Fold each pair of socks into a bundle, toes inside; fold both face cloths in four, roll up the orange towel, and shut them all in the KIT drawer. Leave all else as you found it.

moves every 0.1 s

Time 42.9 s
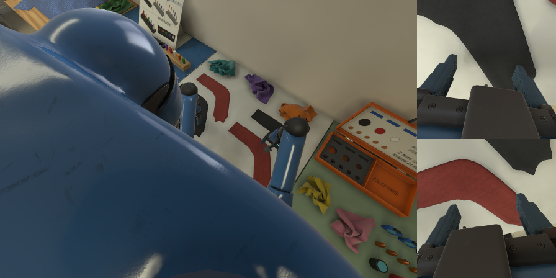C566 R574677312500600500568500426094e554642239 L477697369500600500568500427094e472650290 E548567

hold
E490498
E465492
E432485
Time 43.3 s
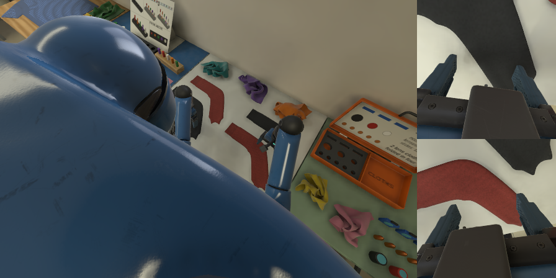C565 R567678318500600500573500432094e554643243 L466697366500600500574500432094e468650287 E543565

E403478
E389475
E394476
E418481
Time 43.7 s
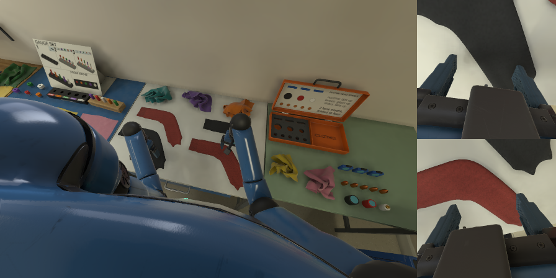C560 R524679337500600500596500471094e544644264 L411699336500600500596500472094e448651266 E517560

E451489
hold
hold
hold
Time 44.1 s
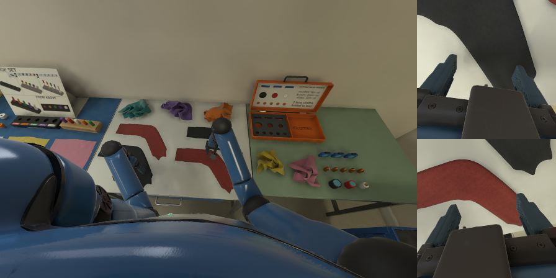C558 R511680339500600500599500483094e540645269 L400699324500600500599500483094e444652259 E510558

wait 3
R500499500 L500499500
R500493500e500494500 L500493500e500494500
R500486500e500486500 L500486500e500486500
R500484500e500483500 L500484500e500483500
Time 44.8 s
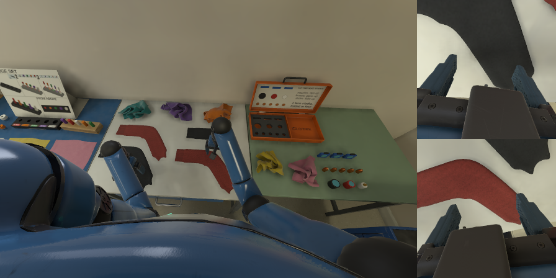C558 R511679339500600500599500483094e540645269 L400699324500600500599500483094e444652259 E510558

R500488499e500487499 L500488499e500487500
hold
hold
hold
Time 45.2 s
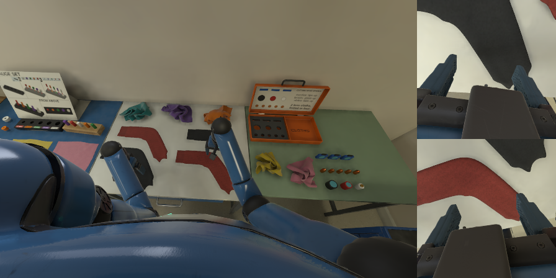C558 R511680339500600500599500483094e540645269 L400700324500600500599500483094e444652259 E510558

hold
hold
B500501500
B500506502
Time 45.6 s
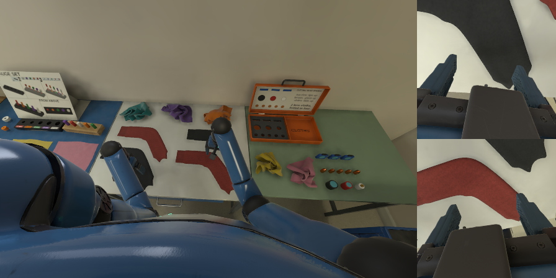C558 R511680339500600500599500483094e540645269 L399699324500600500599500483094e444652259 E510558

B499514504
B499523507
B498532509
B498539511
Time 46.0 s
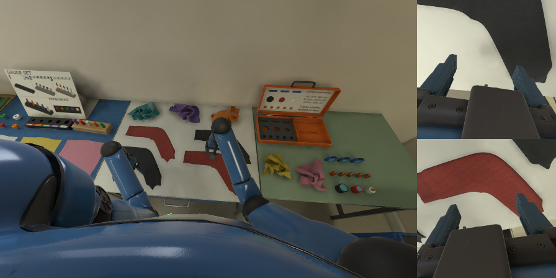C558 R510680339500600500599500483094e542645268 L399699324499600500599501483094e446652259 E510558

B497544513
L499500500 B497548514
B497549514
B497549514
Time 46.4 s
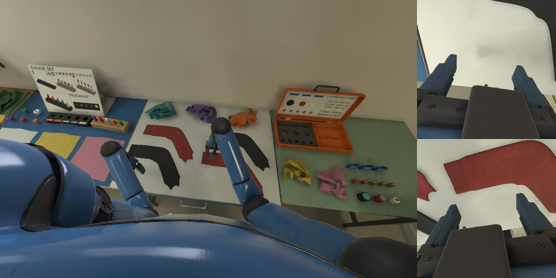C558 R511680339500600500599500483094e543645268 L400699324500600500599500483094e447652259 E510558

B497547514
B497543513
B498537511
B498529508
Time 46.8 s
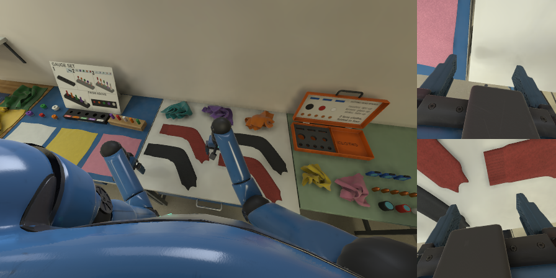C558 R511680339500600500599500483094e543645268 L400700324500600500599500483094e448652259 E510558

B499521506
B499512504
hold
hold
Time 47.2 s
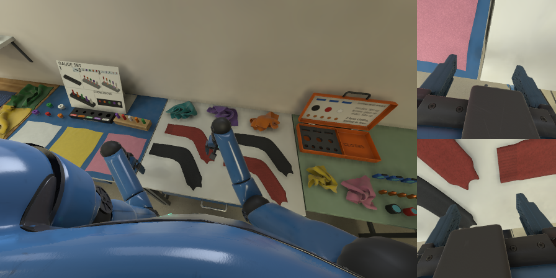C558 R511680339500600500599500483094e541645269 L400700324500600500599500483094e445652259 E510558

hold
hold
hold
hold
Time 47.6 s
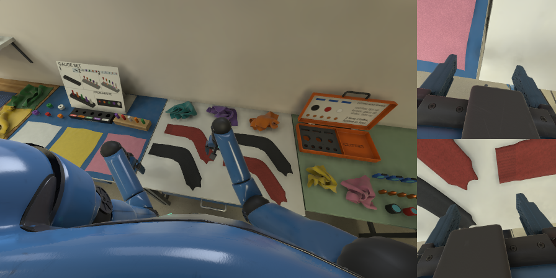C558 R511680339500600500599500483094e540645269 L400699324500600500599500483094e444652259 E510558

hold
hold
hold
R500500500500501500500 L502498503
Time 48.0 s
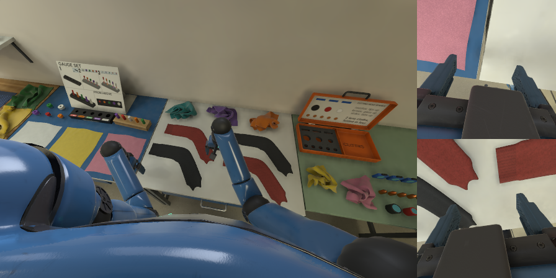C558 R511680339500600500599500483094e540645269 L400699325500600500599500483094e444652259 E510558

R499501501500503500496 L503497507500500500496
R497502502501505500500 L506496514501500500500
R496502503502507500492 L510494521502500500492
R496504504502509500500 L514492528502500499500
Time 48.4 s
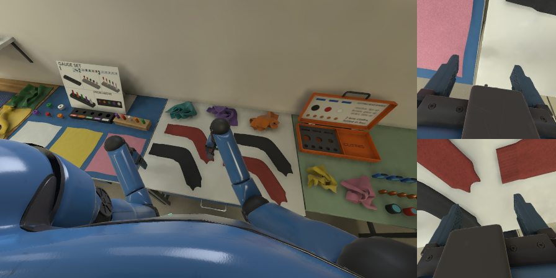C558 R510681340500600502597500474086e540645269 L403697332500600502599501483086e443652262 E510558

R496505504502511500495 L516491532502500499494
R495506505502512501500 L517491535502500500500
R494507505502512501495 L518493535502500500495
R494507506503512500500 L518495535502500499500
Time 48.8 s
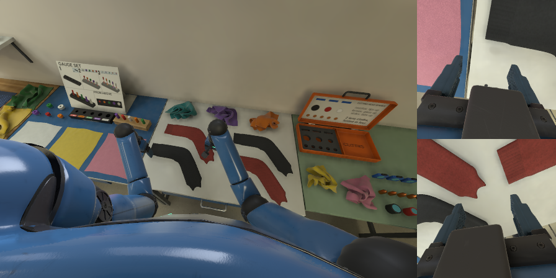C558 R507684342500600505590502457076e539644269 L411694348500600504599501484076e441650271 E510558

R494507505503512500496 L518496535503500499495
R494507505502512500500 L518496535
R494508506502513500495 L518497534502501499496
R494509506501513501500 L519499534502501499500
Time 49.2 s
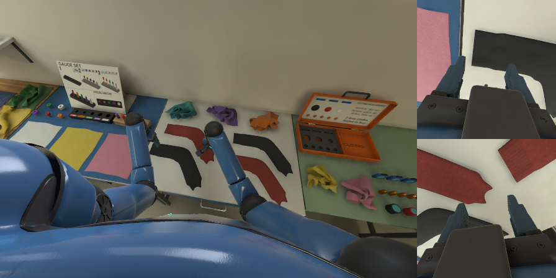C558 R504687345501600508580504440067e538644270 L419693363501600507598500483067e440647282 E510558

R494509505500513501496 L519500535502500500495
R493509505499513501500 L519501534
R493510505498513501495 L519503533501500500496
R493511505498513501500 L519505533
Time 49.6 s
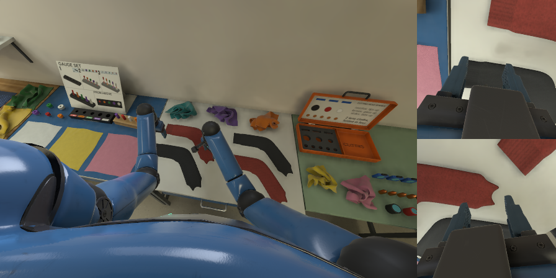C558 R502691347502600505568503427058e536642273 L426694377501600508599501483058e441643293 E510558

R493512505498513501496 L519507533500500500496
R493513504498513501500 L520508533
R493512505498513501497 L519508532501500499497
R495511504498511501500 L516508527
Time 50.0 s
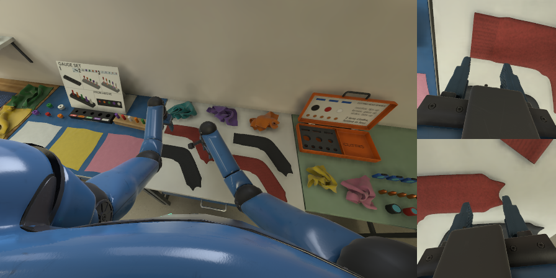C558 R499697349501600502552501414051e534640276 L435697391501600508599500483051e443635307 E510558

R496508504499509501500 L513507521
R497506502499506501500 L509505514
R498503501500503501500 L505502508
R499501501500502500500 L502500503
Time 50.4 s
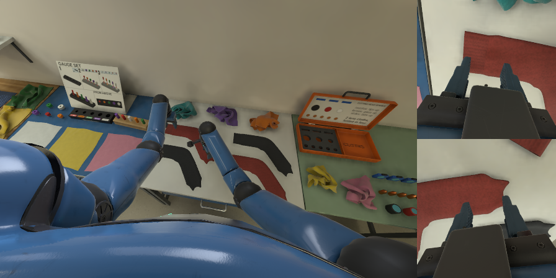C558 R497700350500600500543500410051e533638279 L439700398502600509599500483051e444629314 E510558

L501500501
hold
R500500499
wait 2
R500502501 L499501500
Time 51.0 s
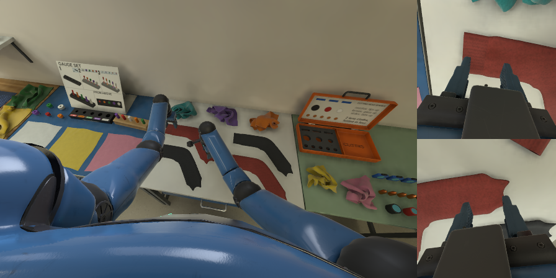C558 R497700351500600500542500409051e533638279 L440700399502600509599500483051e444629315 E510558

R500505501 L498504500
R499507502 L497507501
R499509503 L497509502
R499510502 L498509502
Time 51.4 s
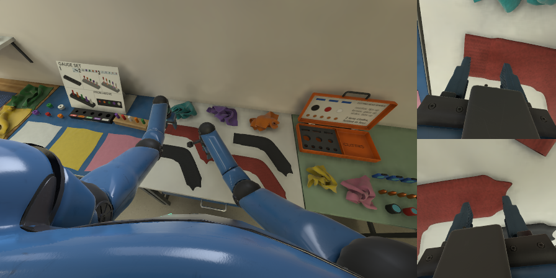C558 R497703352500600500542500409051e532637280 L439703399502600509599500483051e443627316 E510558

R500510501 L499510501
R500510501 L499510500
R500510500 L500509500
R500508500 L500508500
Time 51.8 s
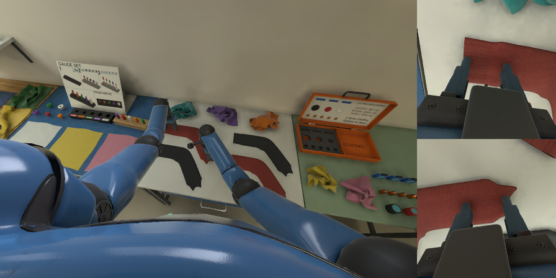C558 R497708352500600500542500409051e532636281 L438708400502600509599500483051e443625318 E510558

R500505500 L500506500
R500502500 L500503500
R500501499500500500497 L500501499500500500497
hold
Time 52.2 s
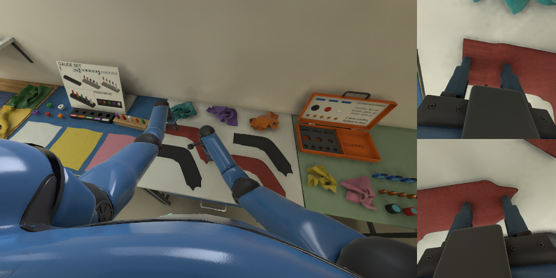C558 R497710352500600500542500409051e531636282 L438709400502600509599500483051e443624319 E510558

hold
L500501500500500500509
hold
hold
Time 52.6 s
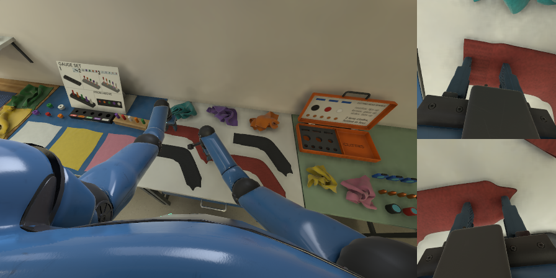C558 R497710352500600500542500409048e531636282 L438709400501600509599500483048e443624319 E510558

hold
R500501500500500500503
hold
hold
R500501500500500500496 L500501500500500500493
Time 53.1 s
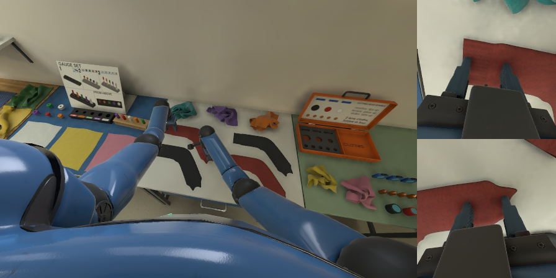C558 R497710352500600500542500409051e532636282 L438709400502600509599500483050e443624319 E510558

hold
hold
L500501500500500500504
hold
hold
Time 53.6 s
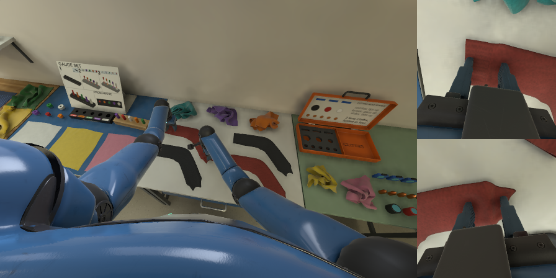C558 R497710352500600501542501409044e532636281 L438709400501600509599500483043e443624319 E510558

R500501500500500500490 L500501500500500500492
R500501500500500500490 L500501500500500500490
R500501500499500500503 L500501500500500500490
hold
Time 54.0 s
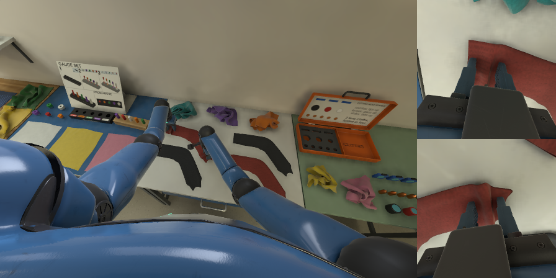C558 R497710352500600500542500409034e531636282 L438709400501600509599500483034e443624319 E510558

L500501500500500500503
hold
R500501500500500500490 L500501500500500500492
R500501500500500500490 L500501500500500500490
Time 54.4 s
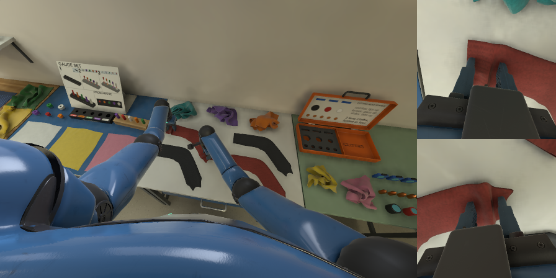C558 R497710352500600500542500409037e531636282 L438709400501600509598500483037e443624319 E510558

R500501500500500500490 L500501500500500500490
L500501500500500500490
hold
hold
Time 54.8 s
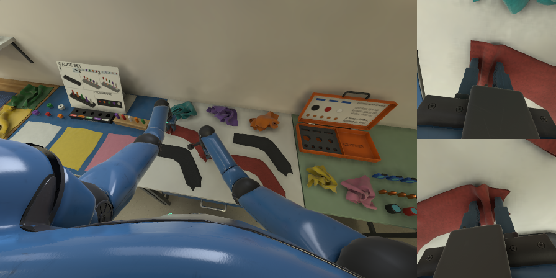C558 R496710352500600500542500409027e532636282 L438709400501600509598500483027e443624319 E510558

R500501499500500500492 L500501500500500500492
hold
hold
hold
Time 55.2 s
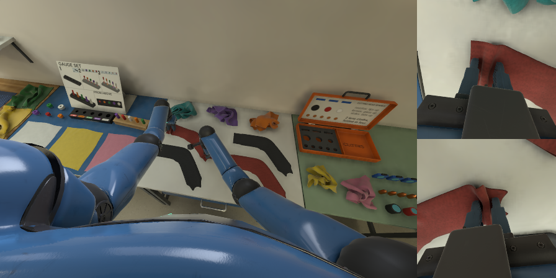C558 R496710352500600501542501409020e532637281 L438709400501600509598500483020e443624319 E510558

hold
hold
R501501500499500500492 L499501500500500500492
hold
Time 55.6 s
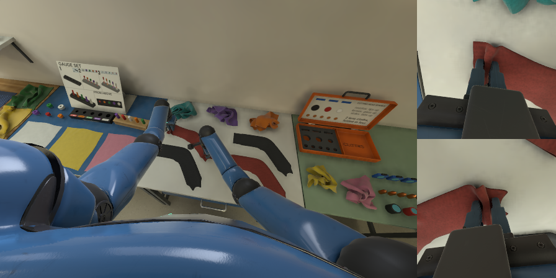C558 R497710352499600500542500409018e532636282 L438709400501600509598500483012e443624319 E510558

R500501500500500500492
hold
R500501499500500499494 L500501500500500500494
R500501499500500499494 L500501500500500500494
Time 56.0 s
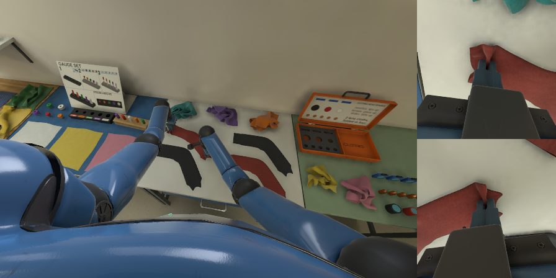C558 R496710352500600501542501409004e531636281 L438709400501600509598500483004e443624319 E510558

R500501500499500500503 L499501500500500500504
hold
R501501500500500500495 L499501500500500500495
hold
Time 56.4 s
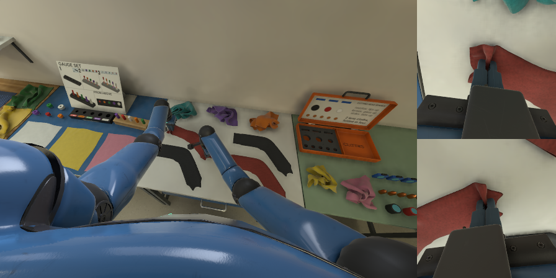C558 R496710352500600500542500409005e532636282 L438709400502600509598500483005e443624319 E510558

hold
hold
L500501500
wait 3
R500499501 L500499501
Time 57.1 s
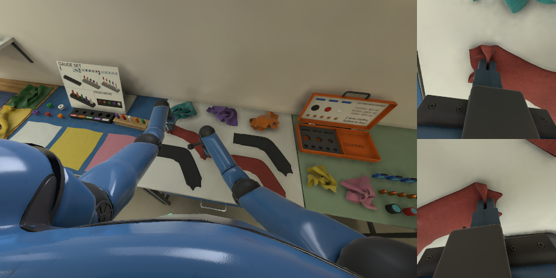C558 R497710352500600501543501409003e532636282 L438709400502600509598500483003e443624319 E510558

R500497503 L501497501
R500493505502500499500 L503493502501499500500
R500489507503500499500 L505489503502500500500
R499485509503500500500 L506485503502500500500
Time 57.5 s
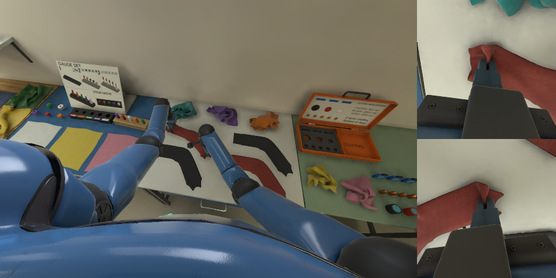C558 R497707353500600502543502410003e531636281 L439707400502600510599500483003e444626317 E510558

R500481511504500499500 L508482502502500500500
R501478511505500499500 L510479502503500499500
R500476510506500499500 L512476501504500499500
R501473507507500499500 L514473500505500499500
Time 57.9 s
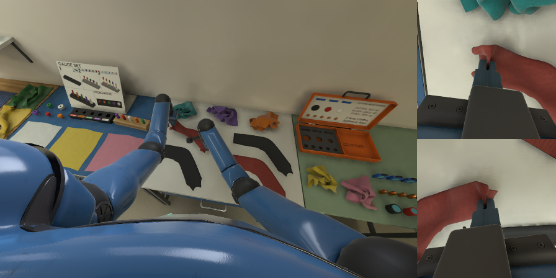C558 R497697359502599510543508410003e531636281 L444697401502599515599500483003e446630313 E510558

R503470503507500499500 L516471498505500499500
R509467498507500498500 L517467495505500499500
R515466494508500498500 L518466493506500499500
R520469490508500498500 L519469491506500499500
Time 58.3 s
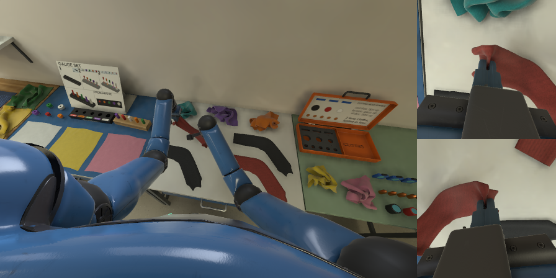C558 R499685359503598520543516411003e534640276 L450685400503597522599501483003e449635306 E510558

R524474487507500498500 L520474489505500499500
R525484487506500499500 L520484487504500499500
R524492487504500499500 L522492487503500499500
R524497487 L524497487
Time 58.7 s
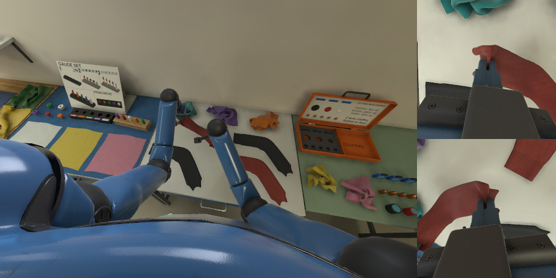C558 R509675354505595530543525413003e540645267 L459675395505595530599501483003e452640300 E510558

R525499486 L525499486
R527500485 L526500485
R528500484 L528499484
R529499483 L529498483
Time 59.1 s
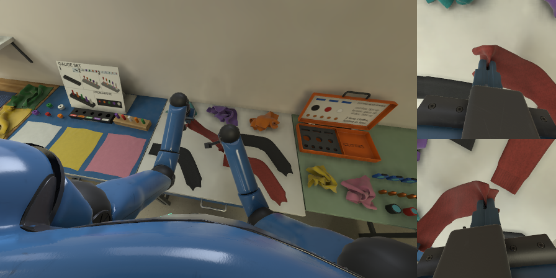C558 R522675346505595530543525414003e545649259 L472675388505595530599500483003e456642294 E510558

R530499483 L529499483
R530499482 L531499483
R531499482 L532499482
R532500482 L532500481
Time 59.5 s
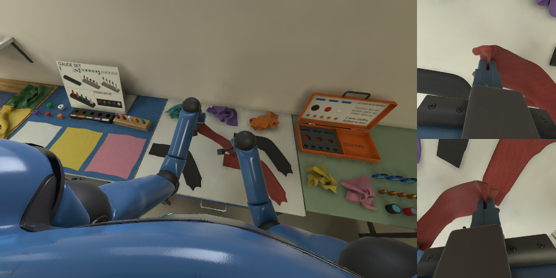C558 R536674339505595530543525414003e551651250 L486674380505595530599501483003e460644290 E510558

R532500482 L532500482
R533499481 L532500481
R533499481 L532499481
R532500482 L533499481
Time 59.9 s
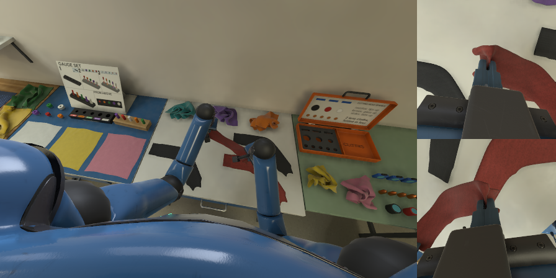C558 R551674330505595530543525414003e554652240 L500674372505595530599501483003e464645286 E510558

R533500482 L533499481
R533500482 L532500482
R532500482 L532500482
R531500482 L532500482
